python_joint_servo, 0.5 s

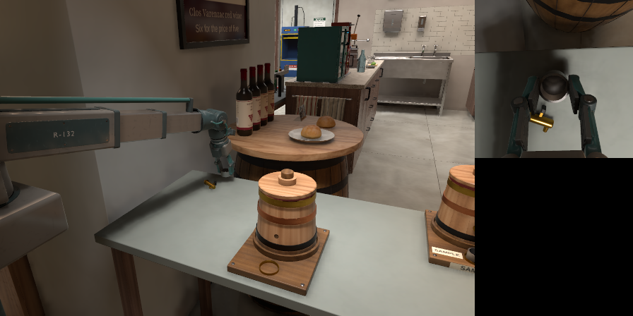R joints 11 80 137 137 3 -65 -12, 822 -143 51, 27 0 -96, -1 -100 0, 38. Torso joints 702. Base. Camera -225 -718 557, 84 42 -36, 44 -90 -2
arm.servo_j([0.198, 1.403, 0.137, 0.137, 0.056, -1.130, -0.209])
arm.gripper.move(0.038)
torso.move(0.702)
base.move(0.000, 0.000, 0.000)

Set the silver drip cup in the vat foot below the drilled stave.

arm.servo_j([0.356, 1.400, 0.083, 0.083, 0.103, -1.139, -0.382])
arm.gripper.move(0.028)
